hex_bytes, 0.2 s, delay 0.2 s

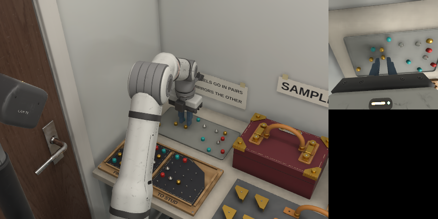R 29 1010 1106, 0 100 -1, 84 0 -54, 20. Camera 1849, -3 65 76, 100 5 0

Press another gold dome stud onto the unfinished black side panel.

800800800800800800D16
